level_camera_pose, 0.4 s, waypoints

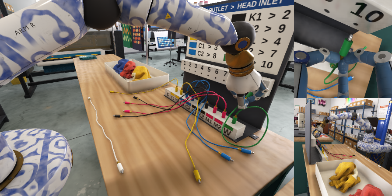R 335 239 438, 47 84 25, 36 7 -93, 2, tips 0 -14 132, 9 5 131, -2 2 132. Base. Camera 1190, -1 44 90, 100 3 0
R584560359547584525536507407002t500500500i500500500m500500500 B500500500

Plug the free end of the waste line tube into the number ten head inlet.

R585559360548584525537507407000t500504498i496498498m506496496
